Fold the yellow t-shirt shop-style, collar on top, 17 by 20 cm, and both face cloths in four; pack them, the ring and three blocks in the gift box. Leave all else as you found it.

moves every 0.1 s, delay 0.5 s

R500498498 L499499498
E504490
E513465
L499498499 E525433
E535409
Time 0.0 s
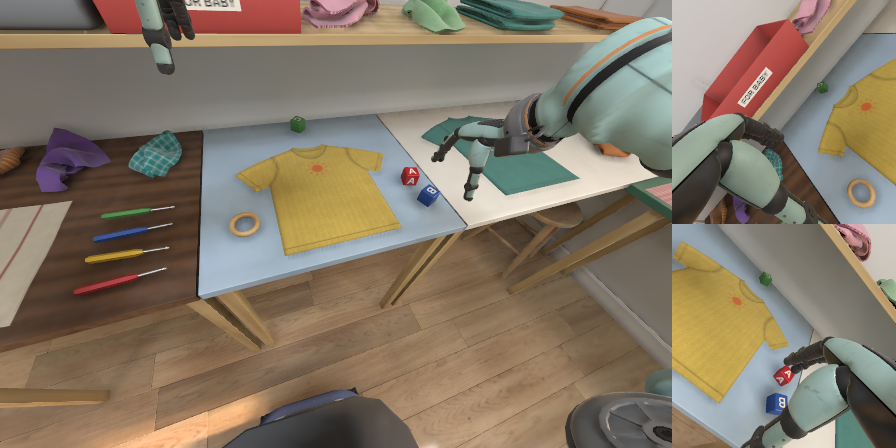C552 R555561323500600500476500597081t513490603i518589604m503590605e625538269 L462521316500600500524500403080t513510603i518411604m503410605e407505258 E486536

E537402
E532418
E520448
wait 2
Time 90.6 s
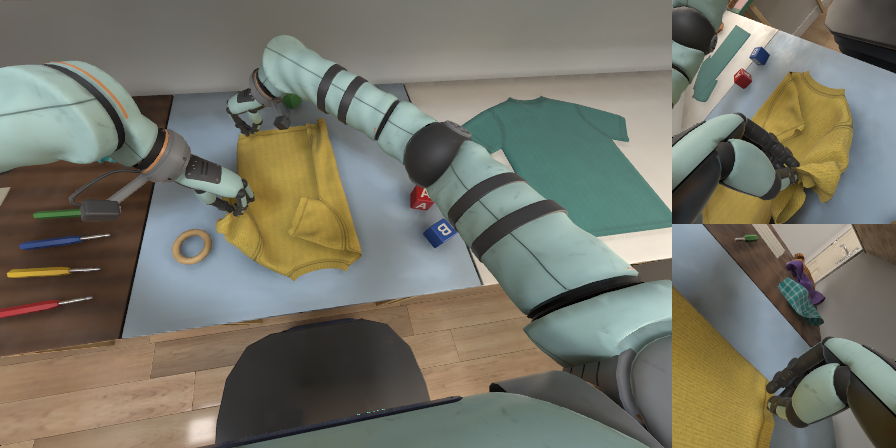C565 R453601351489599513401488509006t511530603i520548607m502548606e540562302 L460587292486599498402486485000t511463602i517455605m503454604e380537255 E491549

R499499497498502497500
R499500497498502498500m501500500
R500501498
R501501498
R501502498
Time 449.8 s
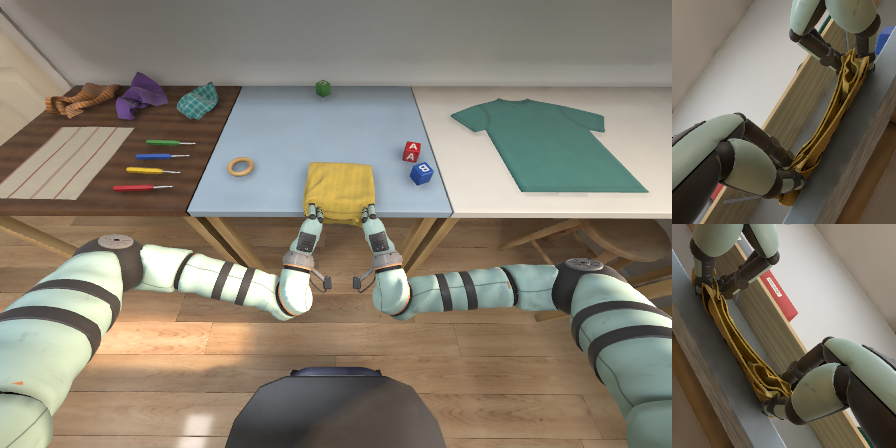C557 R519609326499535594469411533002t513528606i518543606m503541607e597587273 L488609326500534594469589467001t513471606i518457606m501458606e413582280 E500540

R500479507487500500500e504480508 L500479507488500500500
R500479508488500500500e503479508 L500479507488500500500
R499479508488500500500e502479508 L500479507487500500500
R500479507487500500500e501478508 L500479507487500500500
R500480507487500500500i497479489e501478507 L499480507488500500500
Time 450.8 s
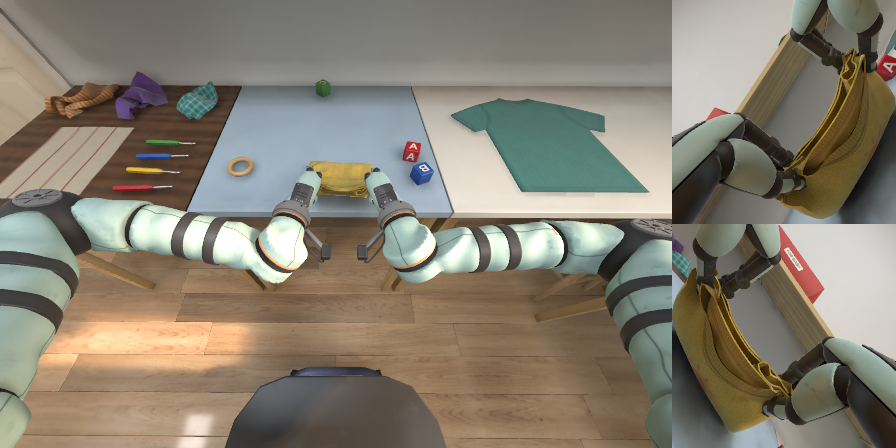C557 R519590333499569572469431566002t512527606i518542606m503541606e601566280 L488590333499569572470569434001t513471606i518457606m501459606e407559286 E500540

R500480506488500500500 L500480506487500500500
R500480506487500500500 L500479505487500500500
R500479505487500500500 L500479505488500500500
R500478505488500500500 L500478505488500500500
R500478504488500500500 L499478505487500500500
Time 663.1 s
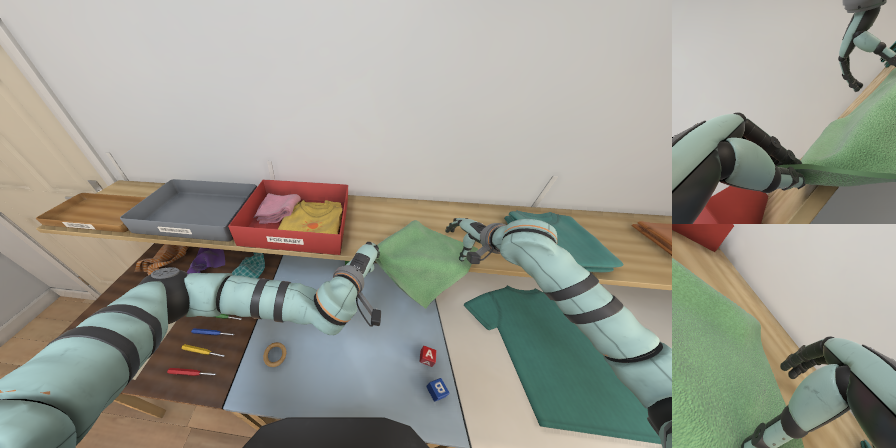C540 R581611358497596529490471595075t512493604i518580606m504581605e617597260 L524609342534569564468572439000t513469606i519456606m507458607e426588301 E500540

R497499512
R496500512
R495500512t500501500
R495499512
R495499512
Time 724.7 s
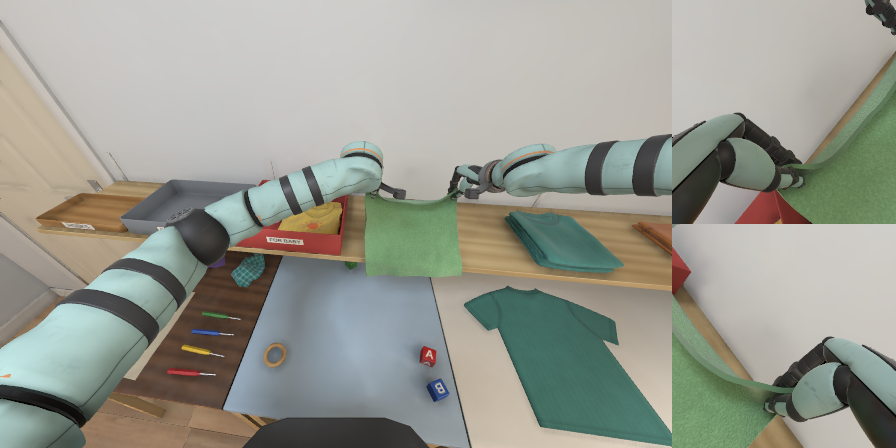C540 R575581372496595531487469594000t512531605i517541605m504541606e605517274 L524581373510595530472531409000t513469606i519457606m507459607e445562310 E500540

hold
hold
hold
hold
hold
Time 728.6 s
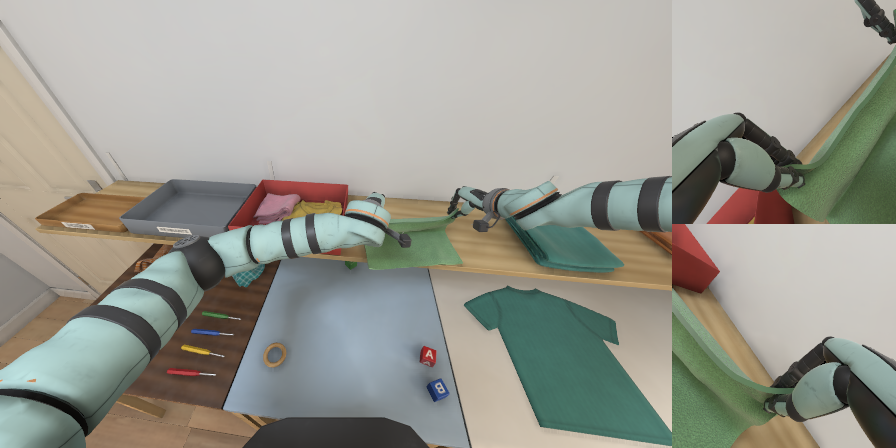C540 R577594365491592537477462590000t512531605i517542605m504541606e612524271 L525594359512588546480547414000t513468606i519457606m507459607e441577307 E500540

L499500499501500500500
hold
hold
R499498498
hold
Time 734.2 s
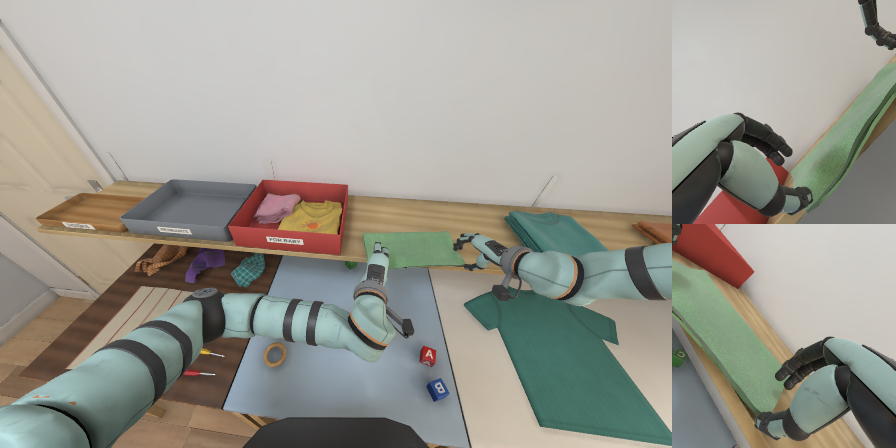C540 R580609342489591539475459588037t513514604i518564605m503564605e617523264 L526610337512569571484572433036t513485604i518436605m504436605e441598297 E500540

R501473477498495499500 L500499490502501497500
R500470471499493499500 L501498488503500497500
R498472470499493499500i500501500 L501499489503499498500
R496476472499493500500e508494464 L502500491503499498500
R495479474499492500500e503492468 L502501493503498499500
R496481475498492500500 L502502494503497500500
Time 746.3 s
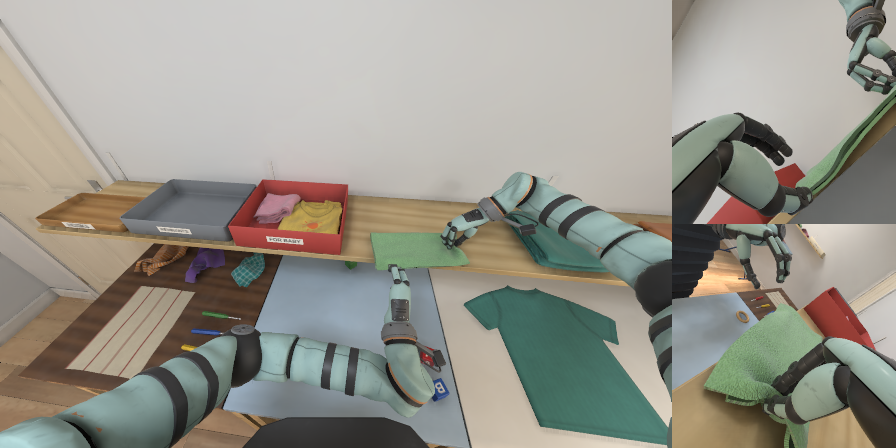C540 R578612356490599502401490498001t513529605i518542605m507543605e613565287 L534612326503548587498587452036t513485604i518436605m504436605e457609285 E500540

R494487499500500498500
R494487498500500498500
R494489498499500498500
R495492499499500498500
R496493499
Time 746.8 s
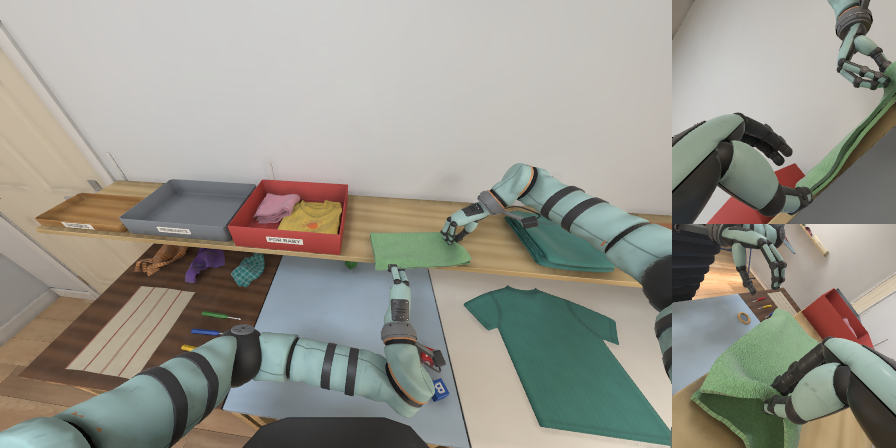C540 R577607356493600501400493498001t513529605i518542605m507543605e613561287 L534612326503548587498587452036t513485604i518436605m504436605e457609284 E500540

hold
hold
hold
hold
R500500499
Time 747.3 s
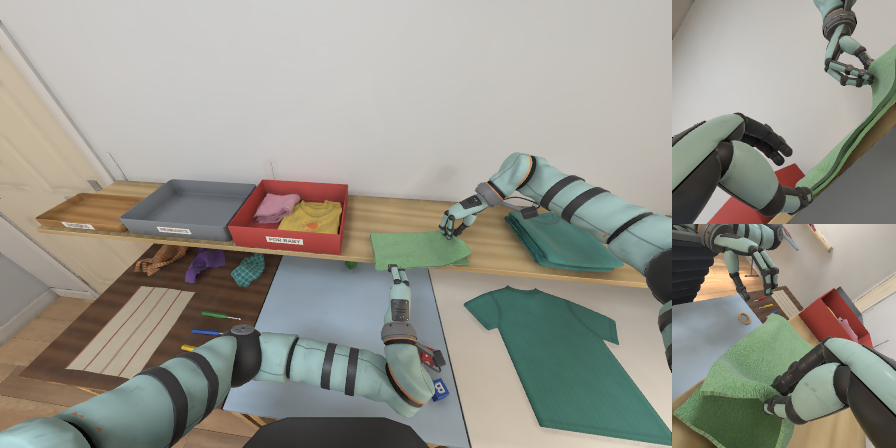C540 R574602356496600500400496498001t513529605i518542605m507543605e613559288 L534612326503548587498587452036t513485604i517436605m504436605e457609284 E500540

R501502499501500500500
R502505498501500501500
R503507498
R505508499501501501500
R505508499501501502500
R505507499
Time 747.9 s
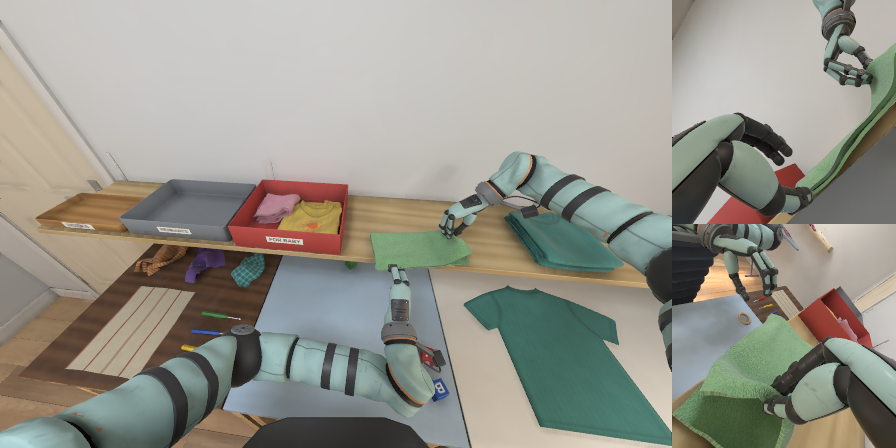C540 R575603356496600500400496498001t513529605i518542605m507543605e613559288 L534612326503548587498587452036t513485604i517436605m504436605e457609284 E500540

R504506500
R503505499
R502503499
hold
R499499498
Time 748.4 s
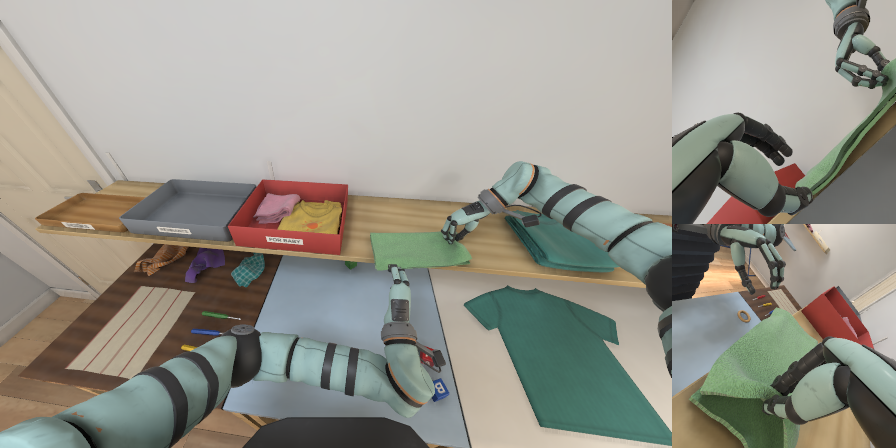C540 R578608356493600501400493499001t513529605i518542605m507543605e614561287 L534612326503548587498587452036t513485604i518436605m504436605e457609284 E500540

hold
hold
R500498499t504531485
R500497499500500499500t502520491i499492496m497497497
R500497499t500497499i500511501m497513501
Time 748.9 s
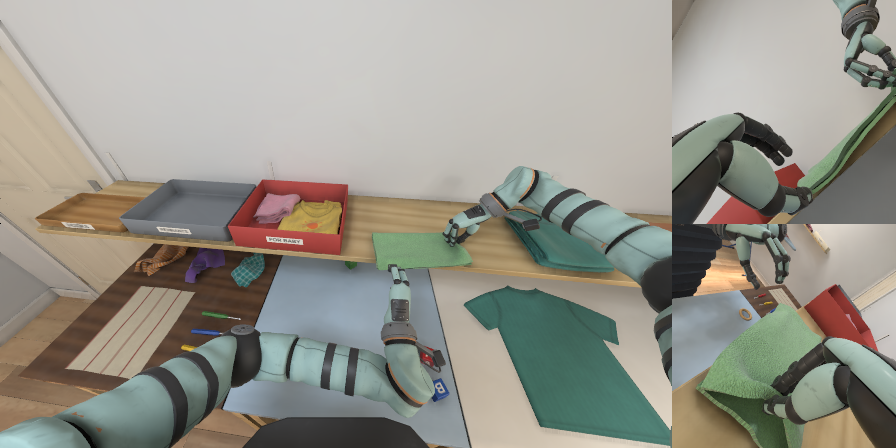C540 R579610356493600501400493499001t513529605i518542605m507543606e614563287 L534612326503548587498587452036t513485604i518436605m504436605e457609284 E500540

R501497499500500499500t500481499i500526500m497525501
Rt500477500i499527500m498525500
R500498499500499499500i499520499
R501497499t500491500m499508499
R501497498500500499500
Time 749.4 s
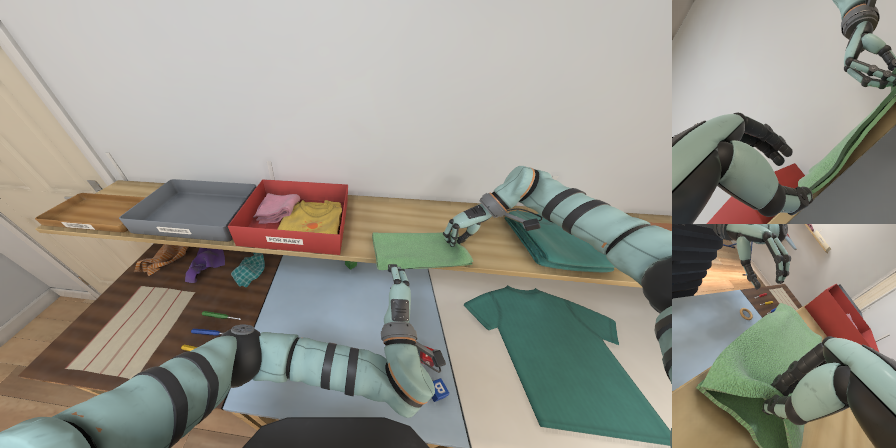C540 R580610356494600501400494499003t512529605i518544606m505545605e613562287 L534612326503548587498587452036t513485604i518436605m504436605e457609284 E500540

R501497498m500501500
R500497499500500499500
R500497499
R501497499499500499500
hold
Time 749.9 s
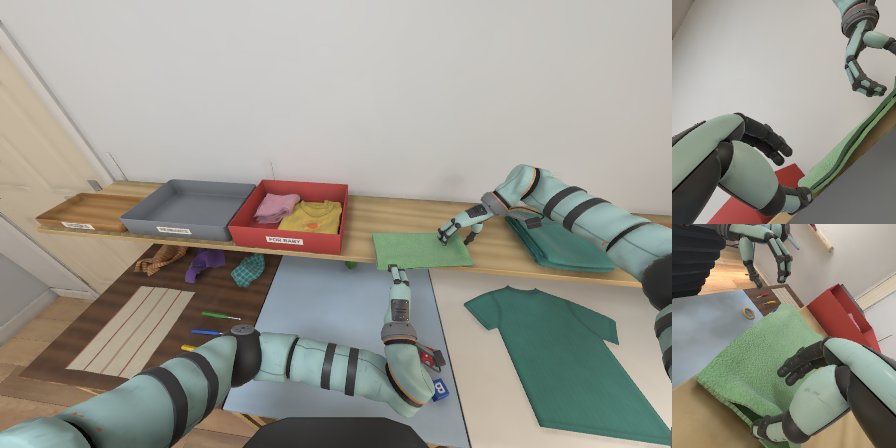C540 R581610356496600501400496498050t512508605i517570605m503571605e613561287 L534612326503548587498587452036t513485604i518436605m504436605e457609284 E500540

R500498499500500499500
R501498498
R501497498500500499500
R500497498500500499500
R499498499
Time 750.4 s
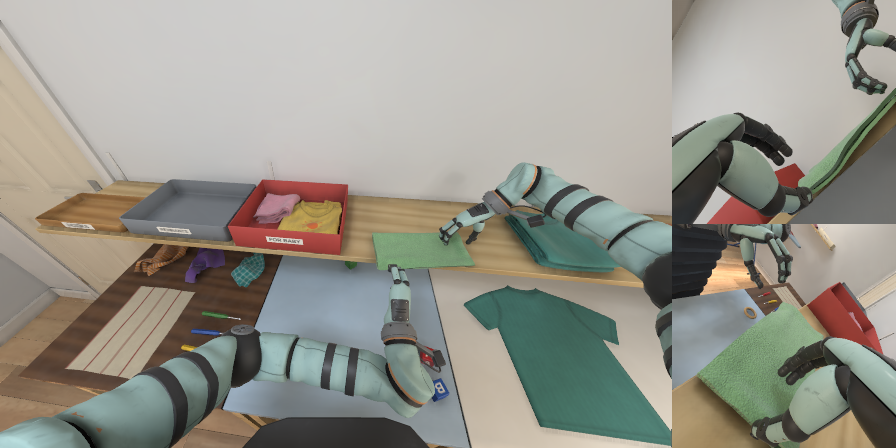C540 R582609356497600500400497498050t513508605i517570605m503571605e613561288 L534612326503548587498587452036t513485604i517436605m504436605e457609284 E500540

hold
hold
hold
R497498498t500501500i500499500m500499500
R495498498t500507500i500495500m500497500
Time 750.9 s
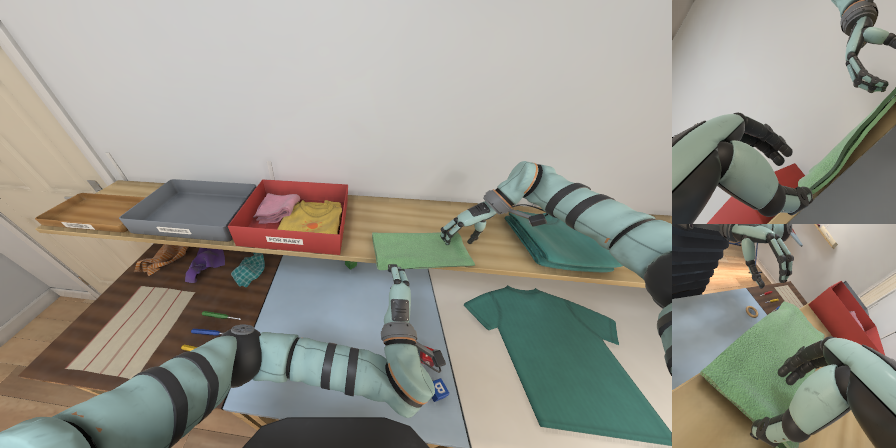C540 R583609356498600500400498498050t513508605i517570605m503571605e613560288 L534612326503548587498587452036t513485604i517436605m504436605e457609284 E500540

R493499498500499499500t500502500i500498500m500498500
R492500499t500505500i500496500m500498500
R493501499t500499500i500501500
R494501499
R496503499
R497504498
R498504498
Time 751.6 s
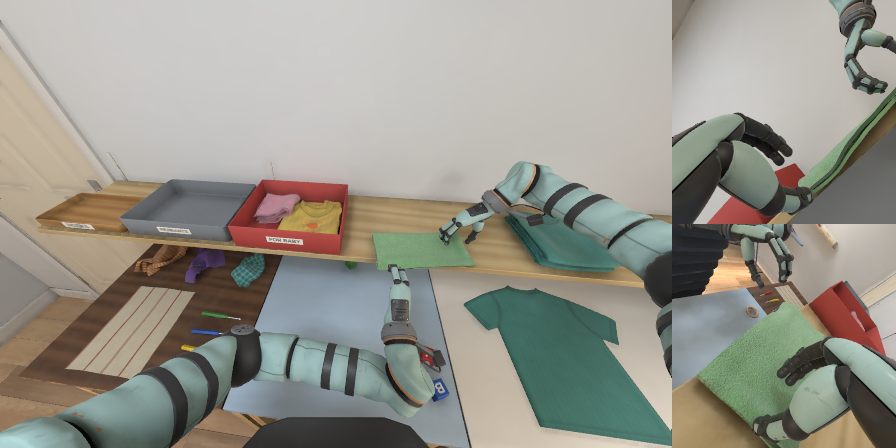C540 R581609356499600500400499497044t513511605i517568605m503569605e613560288 L534612326503548587498587452036t513485604i517436605m504436605e457609284 E500540

R499503499
hold
hold
hold
hold
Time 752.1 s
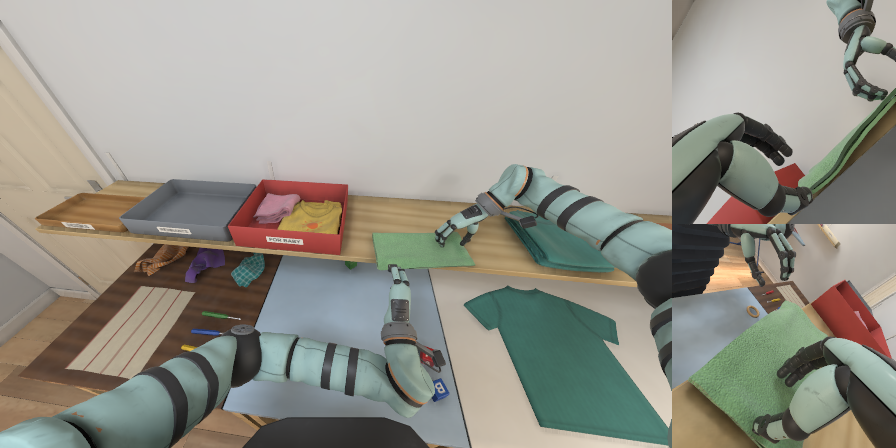C540 R579611356499600500400499497045t512511605i517568605m503568605e612562288 L534612326503548587498587452036t513485604i518436605m504436605e457609284 E500540

R499500499
hold
R499500498t500499499
Ri501500500
R499500499
hold
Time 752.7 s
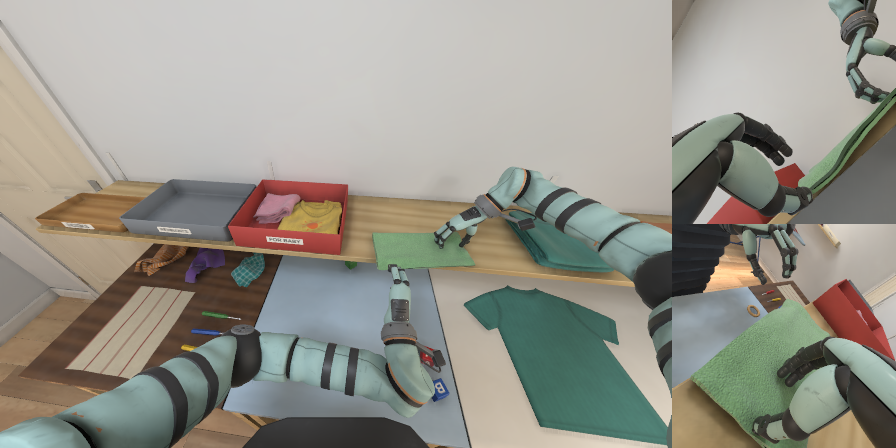C540 R579612356499600500400499497045t513511605i517568605m503568605e612562288 L534612326503548587498587452036t513485604i518436605m504436605e457609284 E500540

Rt501500500
R499500498
hold
R499500499
Rt501500501
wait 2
Rt500505500i500495500m500495500
R499501498
Ri500495500m500495500
Rt500505500i500495500m500495500
R499500499i500495500m500495500
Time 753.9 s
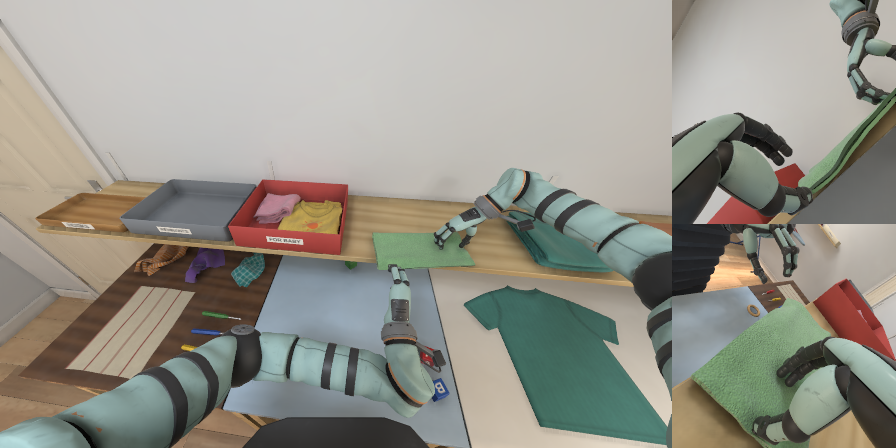C540 R579613356499600500400499497045t513510605i518568605m503568605e612563289 L534612326503548587498587452036t513485604i517436605m504436605e457609285 E500540

Rt500504500i500495500m500495500
R499501499t500505500i500495500m500495500
Rt500505500i500495500m500495500
Rt500505500i500495500m500495500
Rt500505500i500495500m500495500
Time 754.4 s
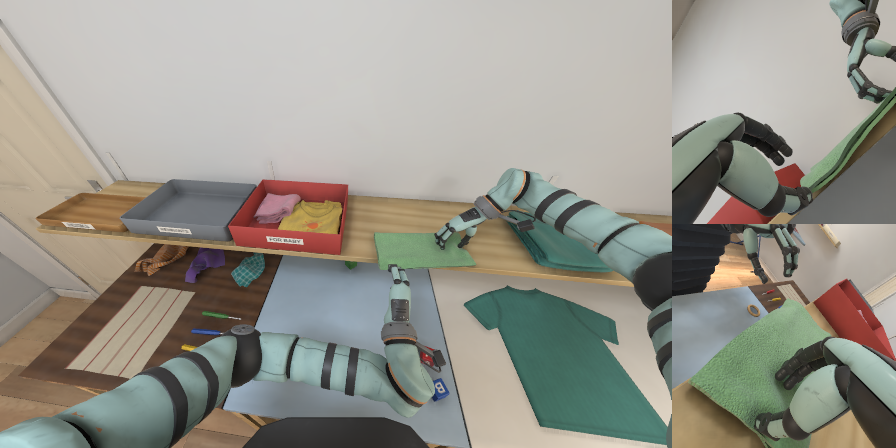C540 R579613356499600500400499497035t513515605i518562605m503562605e612563289 L534612326503548587498587452036t513485604i518436605m504436605e457609285 E500540

Rt500505500i500494500m500495500
Rt500506500i500494500m500495500
R500500499t500506500i500494500m500495500
Rt500507500i500493500m500494500
R499501499t500507500i500493500m500494500
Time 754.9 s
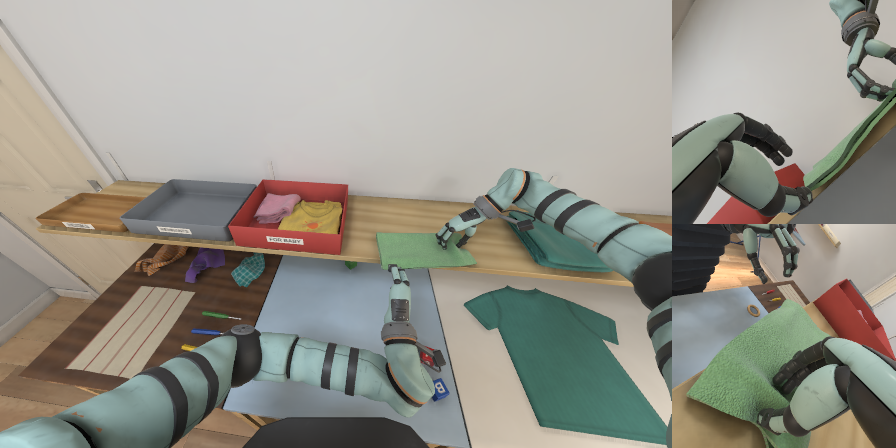C540 R579613356499600500400499497024t512519605i518556606m503556605e612563289 L534612326503548587498587452036t513485604i518436605m504436605e457609285 E500540

Rt500508499i500492499m500494499
Rt500509499i500492498m500494499
Rt500504499i500492498m500494499
Ri500496499m500494500
Ri499498499m500494499
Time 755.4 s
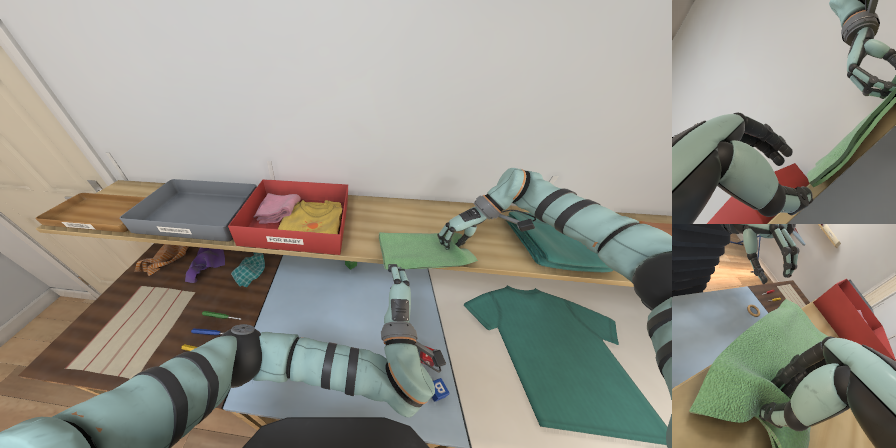C540 R579613356499600500400499497013t513524605i518549606m503550606e612563289 L534612326503548587498587452036t513485604i517436605m504436605e457609285 E500540

Rt500506499i499497499m500498499
Rt501517495i499491497m500496497
Rt502527490i498484493m501493495
Rt503533485i498479490m501489494
Rm501490495
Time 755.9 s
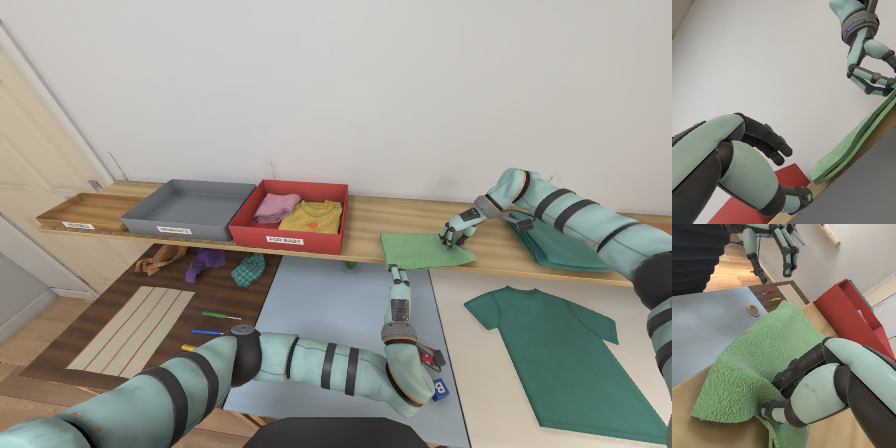C540 R579613356499600500400499497008t513524606i518545606m503545606e612563289 L534612326503548587498587452036t513485604i518436605m504436605e457609285 E500540

Ri496481490
Rt503532485
R499501499
hold
Rm500490495
hold
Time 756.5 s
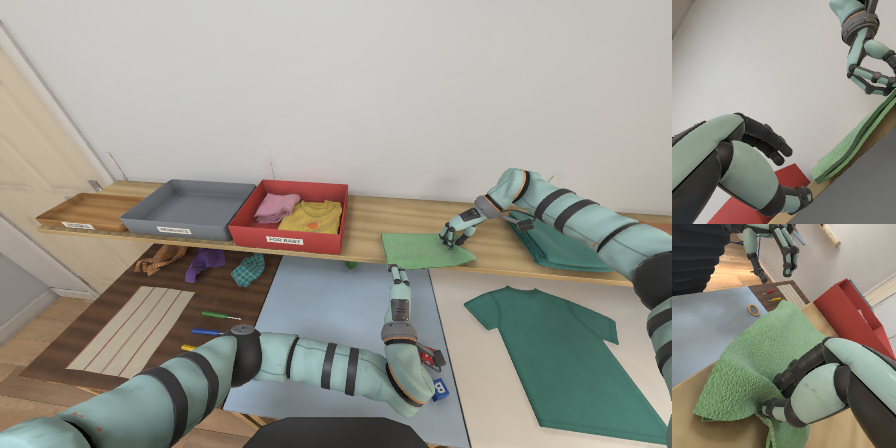C540 R579613356499600500400499497004t513527605i518543606m504544605e612563289 L534612326503548587498587452036t513485604i518436605m504436605e457609285 E500540

hold
R499502499i497480490
Rt503533485
hold
R499501499
Rm503490495
R499502499
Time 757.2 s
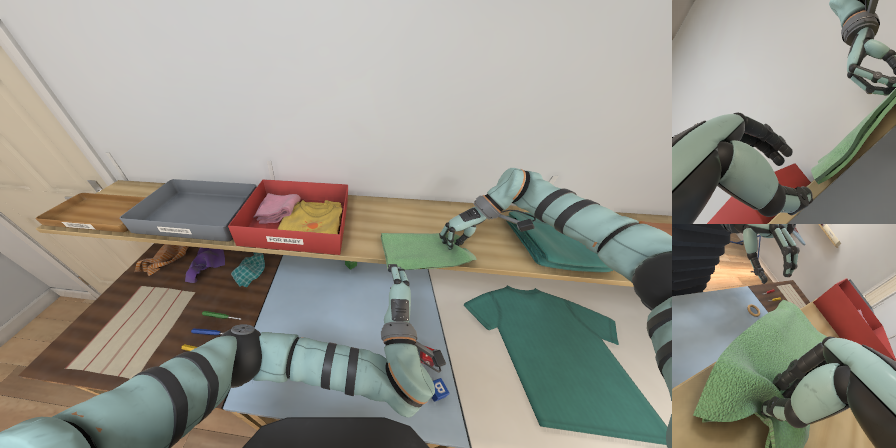C540 R579613356499600500400499497004t513527605i518543606m502543605e612563289 L534612326503548587498587452036t513485604i518436605m504436605e457609285 E500540

hold
hold
hold
R499501499
hold
hold
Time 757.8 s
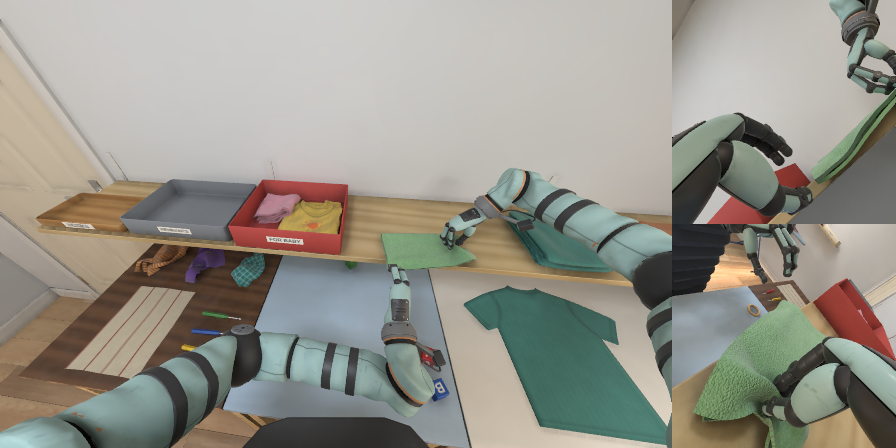C540 R579613356499600500400499497004t513526605i518542606m507543605e612563289 L534612326503548587498587452036t513485604i518436605m504436605e457609285 E500540

R499498499
R498497498500499499500
R497495498
R497491498500500498500
R496488498500500497500
R495488498500500496500
R494488499500500495500
R494488499499500495500
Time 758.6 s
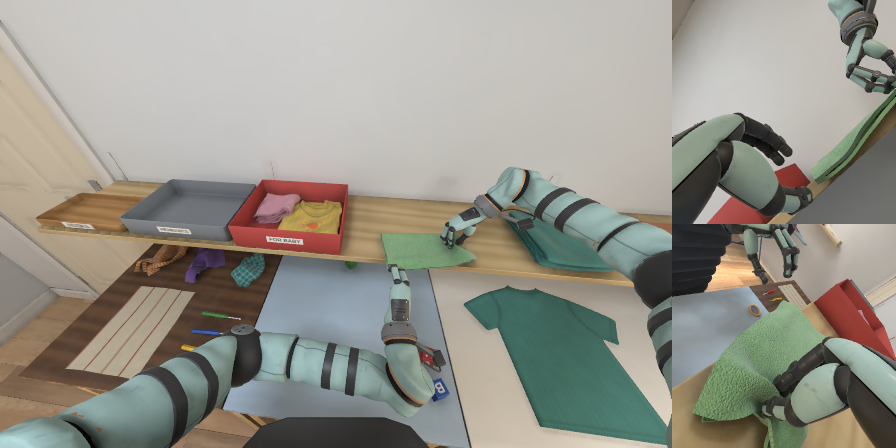C540 R579612356500600500400500496003t514527605i518542606m507543605e612562288 L534612326503549587498587452036t513485604i517436605m504436605e457609284 E500540

R494489499499499495500
R494490499499499495500
R494492499500500496500
R495494498500500497500
hold
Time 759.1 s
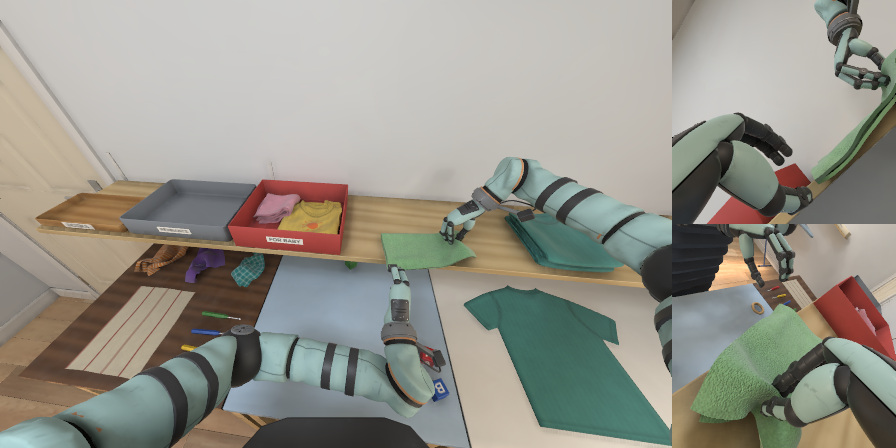C540 R577607356507600500400507497003t513527605i518542606m507543605e612559289 L534612326503548587498587452036t513485604i518436605m504436605e457609284 E500540

hold
R499498499
hold
hold
R497496498500500498500
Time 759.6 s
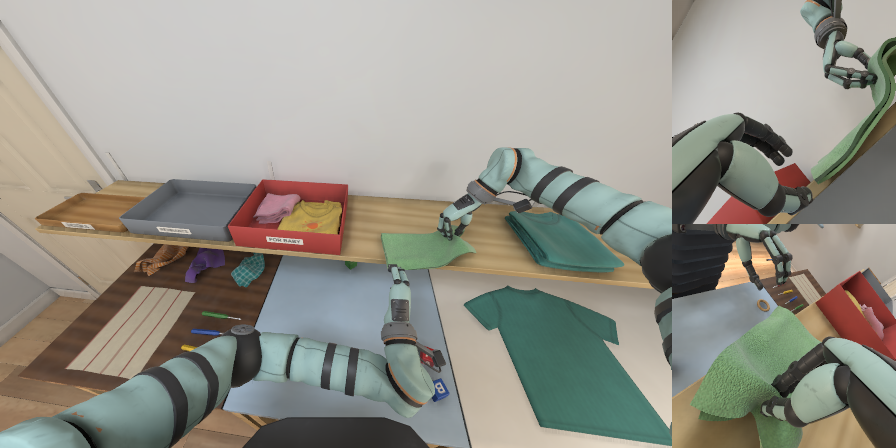C540 R575604356514599499401514496003t513526605i518542605m507542605e611555290 L534612326503548587498587452036t513485604i517436605m504436605e457609284 E500540

R495493498500500495500 L500499498500501499500
R492491499499500492500 L502499498
R490489499499500490500 L503498498500502500500
R489489499499501489500 L503498498
R489489499499501488500 L503499498500502500500
R488491498499500487500 L503499498500503500500
R488494498498500487500 L503498498500503500500
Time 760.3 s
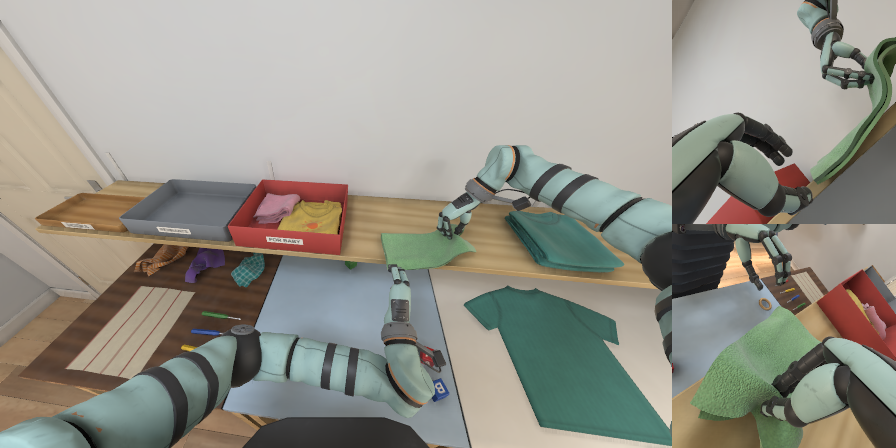C540 R575602356519598498402519496003t513526605i518542605m507542605e609553292 L534613326504549587498587451036t513485604i517436605m504436605e457609284 E500540

R488496499499500487500 L503498499500502500500
R488498499499500487500 L503499499500502500500
R489498499499500487500 L503499499500503500500
R489498499499501488500 L503498499500503499500
R488499499499501488500 L503498499500502499500
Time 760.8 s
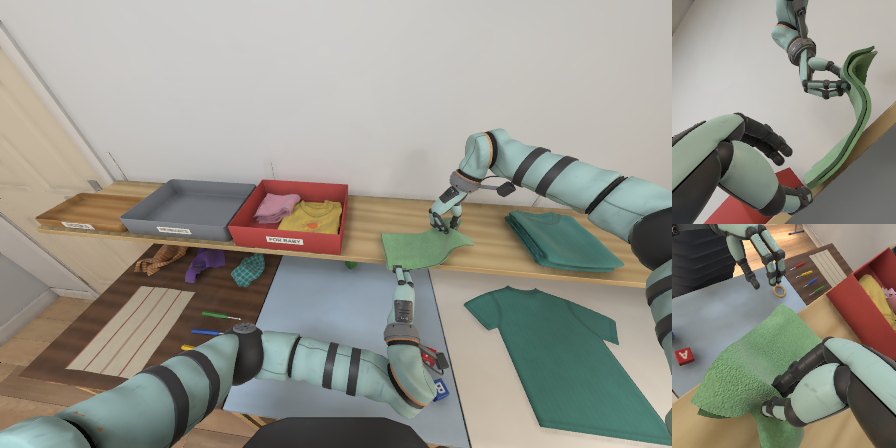C540 R570597356540592496408540496003t513526605i518541605m507542605e603547296 L537613325508549587496587452036t513485604i518436605m504436605e458607285 E500540

R488499499499500487500 L504498499500502500500
R489499498499500487500 L503498499500503500500
R490499498499500487500 L502499499
R490500499499500487500 L502499499500502500500
R490502499499500488500 L502498499500502500500
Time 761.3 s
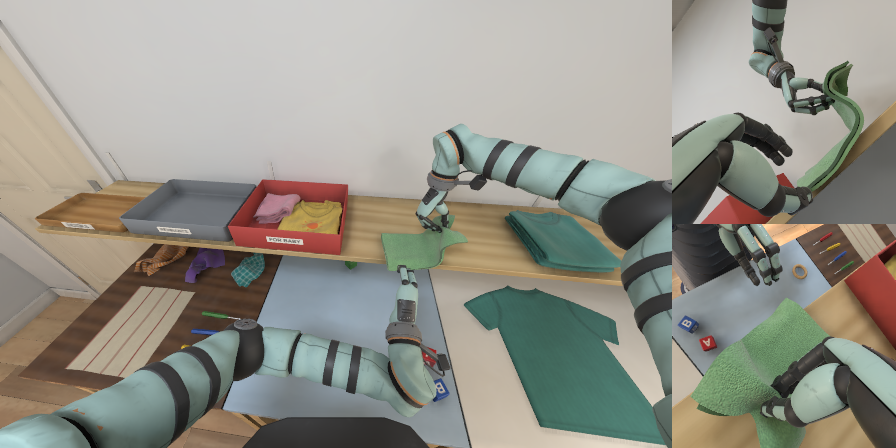C540 R565597356558581494419558496003t513526605i518541605m507542605e596544301 L539613325511549587494587452036t513485604i517436605m504436605e458606286 E500540

R490504499499500488500 L502498499500502500500
R491504499499500487500 L502499499500502500500
R491504499499500488500 L502499499501502500500
R492504498499500489500 L501498499501502500500
R493503498500500492500 L501498499
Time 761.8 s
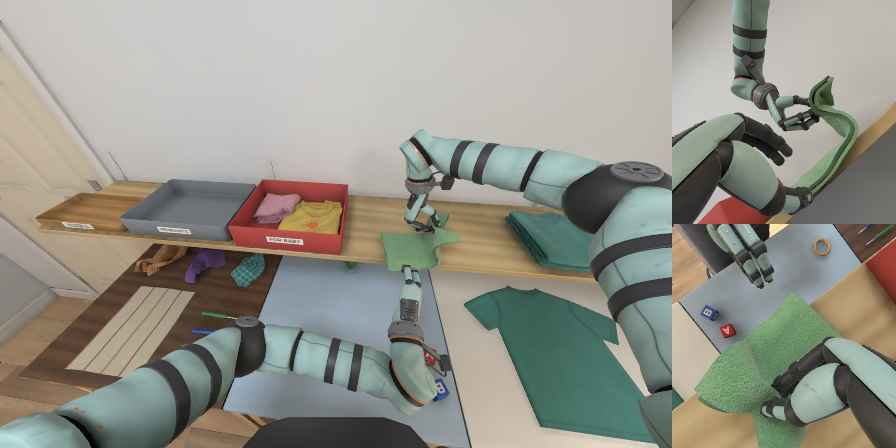C540 R560597356578563492437577494002t513526605i518541605m507541604e583541306 L542613326515549586492587452036t513485604i517436605m504436605e459605287 E500540

R495502499500499494500 L500499499500501500500
hold
R499499498500500499500 L499498499
hold
hold
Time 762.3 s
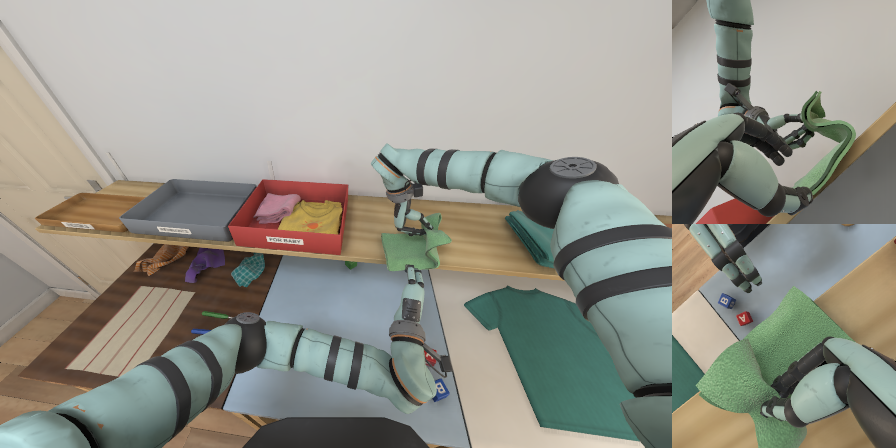C540 R557600356589544490455589493002t513526605i518540605m507541604e571542309 L543613326518548586490588453036t513485604i517436605m504436605e459604288 E500540

hold
hold
hold
R500499498
hold
hold
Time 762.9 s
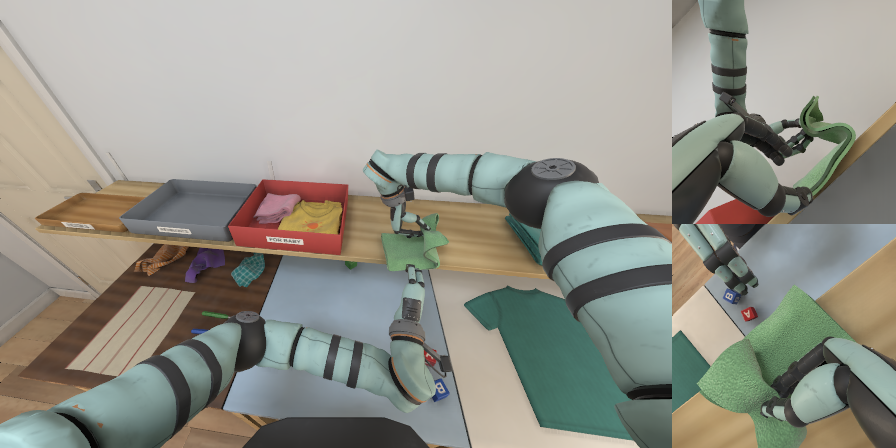C540 R556600356591541490458591492002t513526605i518540605m507541604e570542310 L543613326518548586490588453036t513485604i517436605m504436605e459604288 E500540

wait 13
R498499499500500498500
R498499499499500496500
R497499499499500494500
R495500499500500493500
R495500498500500491500
R495500498499500490500
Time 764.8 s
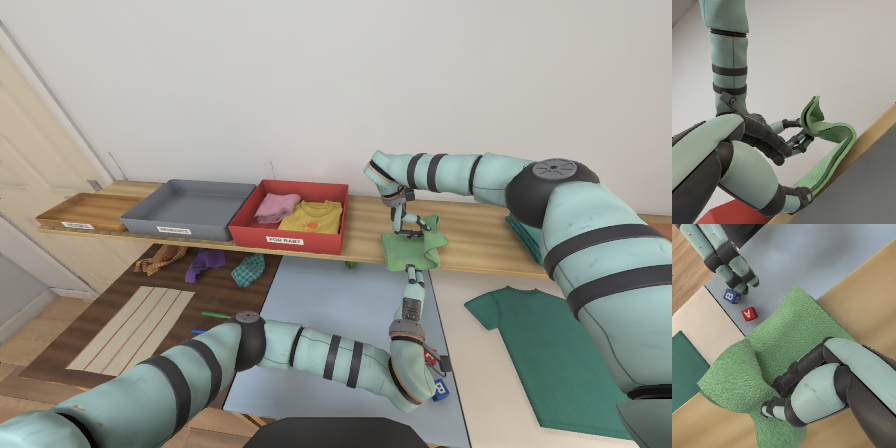C540 R556601356591540490459591492002t513526605i518540605m507541604e569542310 L543613326518548586490588453036t513485604i517436605m504436605e459604288 E500540

R494500499499500490500
R495500499499499490500
R495500498499499491500
R495501498499500491500
R496501498499500491500
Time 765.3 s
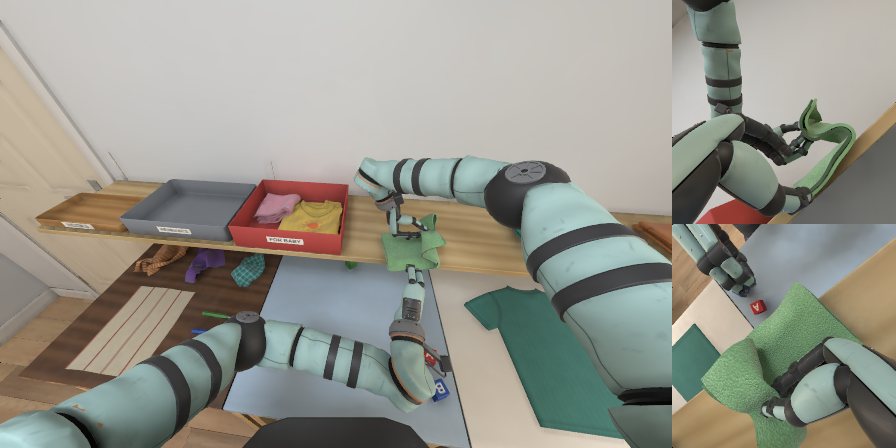C540 R555601356596526489473596491002t513526605i518540605m507541604e561543311 L543613326518548586490588453036t513485604i517436605m504436605e459604288 E500540

R496500499499500491500
R497500499499500493500
R497499498500499496500
R498499498500499498500
R500498498
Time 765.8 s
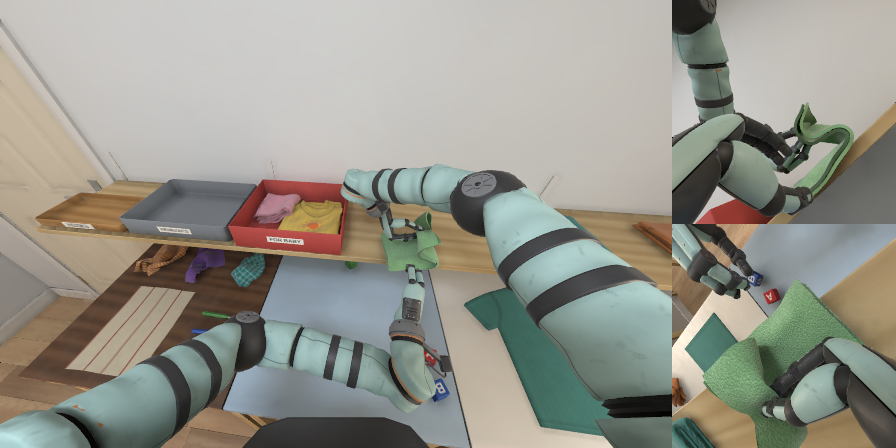C540 R553602356599509489490599489002t513526605i518540605m507541604e550547311 L543613326518548586490588453036t513485604i518436605m504436605e459604288 E500540

hold
hold
hold
hold
hold
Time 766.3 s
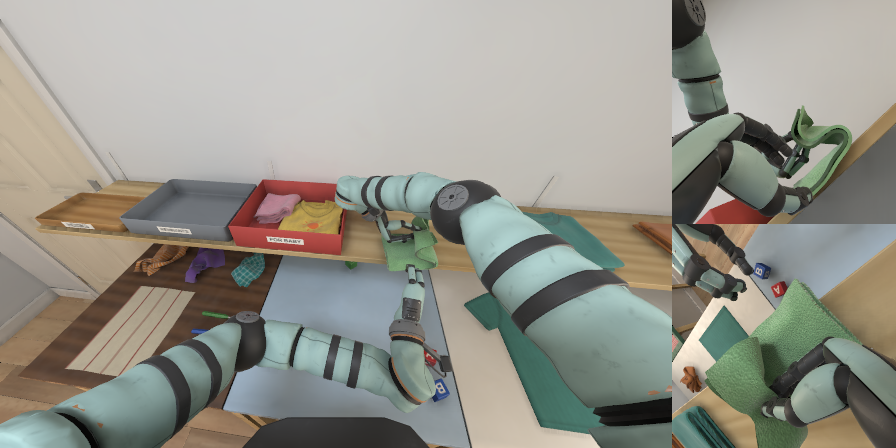C540 R552602356599502490497599488002t513526605i518540605m507541604e546550310 L543613326518548586490588453036t513485604i518436605m504436605e459604288 E500540

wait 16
Rt503533485i498484491m498493496
Rt502522492i499494497m498499498
R499499498t500502498i500513502m497512501
Rt500489500i500521501m498521502
Rt500486500i500520500m498519501
Rt500486500i500516498m498515500
Rt500494499i500507499m499506499
Rm500502500
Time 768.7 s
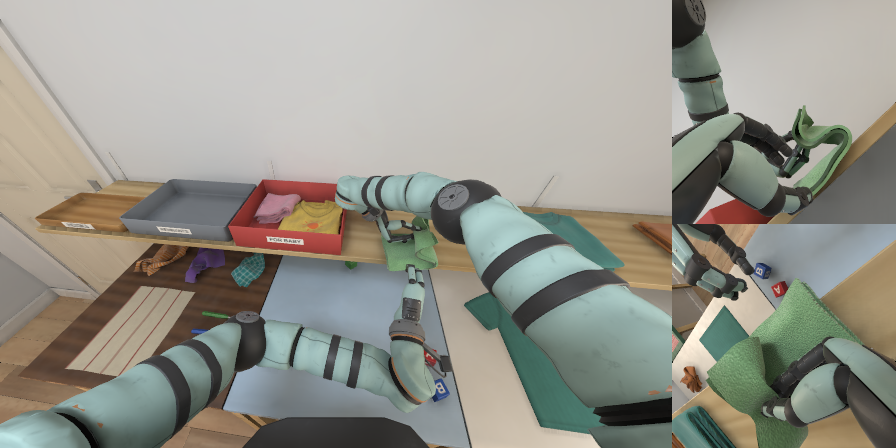C540 R552602356599502490497599488004t513527605i518543606m505544604e546550310 L543613326518548586490588453036t513485604i517436605m504436605e459604288 E500540

Rt500501500
Ri500499500
hold
hold
R499498498
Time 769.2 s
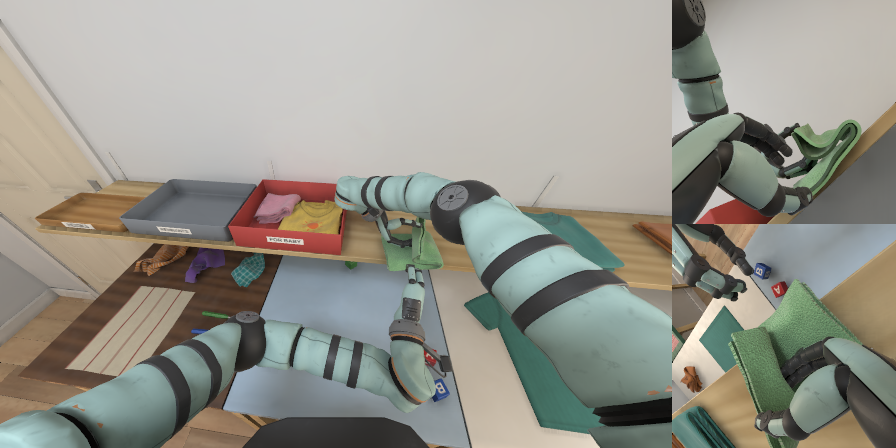C540 R552602356599502490497599488037t513514604i518564605m503564605e546550310 L543613326518548586490588453036t513485604i517436605m504436605e459604288 E500540

hold
R498498498
hold
hold
hold
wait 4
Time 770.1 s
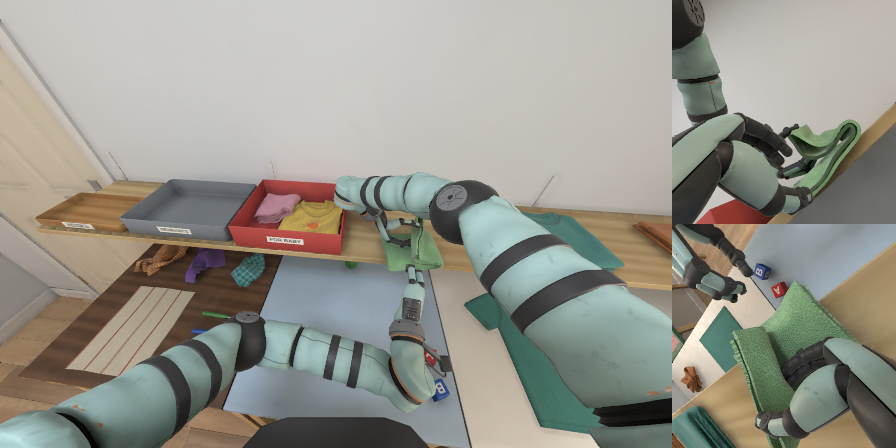C540 R551602355599502490497599488036t513515605i518564605m504564605e545550310 L543613326518548586490588453036t513485604i518436605m504436605e459604288 E500540

R498498498t500496500i500503500m500503500
Rt500494500i500506500m500506500
R497498498500500501500
R495497499
R495497499501500501500
R495497498501500501500
R495497498500500501500
R494497498500500502500
R495497498
R495497498501500501500
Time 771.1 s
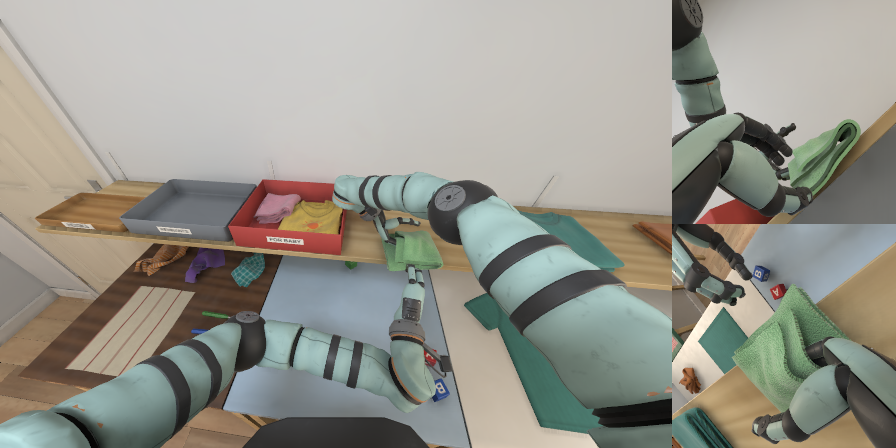C540 R550601356599503490496599488047t513510605i518569605m504570605e544550310 L543613326518548586490588453036t513485604i517436605m504436605e459604288 E500540

R495497499
R496497499500501501500
R497497498
R497498498500500501500
hold
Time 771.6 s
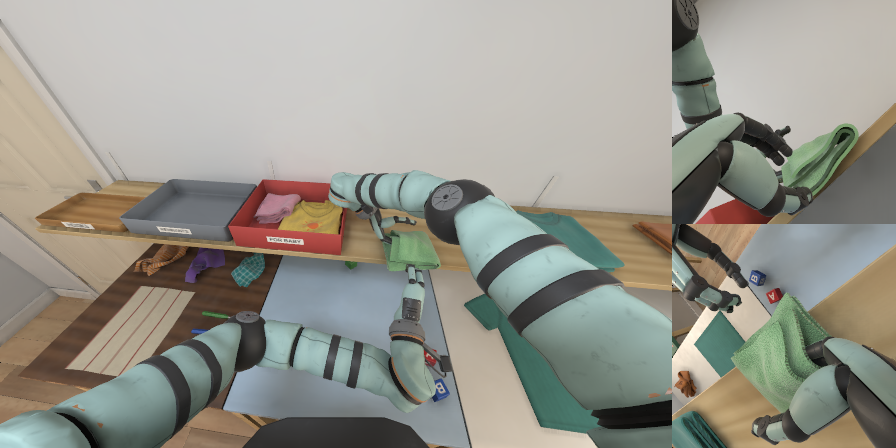C540 R547601355599505490494599488048t513510605i518570605m504570605e543549309 L543613326518548586490588453036t513485604i517436605m504436605e459604288 E500540

hold
hold
hold
hold
R501498498
